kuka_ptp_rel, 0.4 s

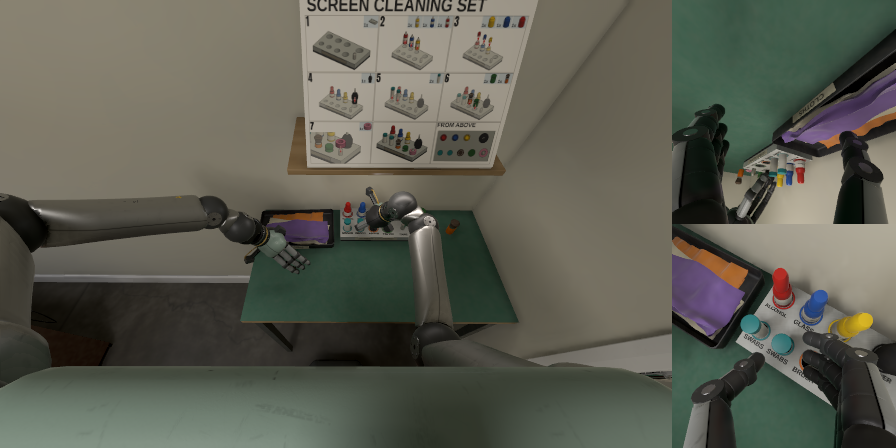R joints 16 -7 7 85 -46 -73 95, 629 -105 94, 40 30 -87, 59 -81 -2, 43, tips 0 -31 145, 23 30 147, 0 29 146, -23 30 147. L joints 76 49 -112 104 -32 -11 -13, 517 150 94, 23 -39 -89, 85 52 -1, 126, tips 0 75 145, 23 -74 147, 0 -74 147, -23 -74 147. Torso joints 868. Base. Head 0 54. Camera 128 1 784, 58 0 -81, 0 -100 0

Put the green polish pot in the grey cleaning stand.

R: PTP_REL {A1 -2.25, A2 -0.63, A3 4.17, A4 5.25, A5 -1.34, A6 -2.65, A7 1.04}
R: GRIP(44.3)
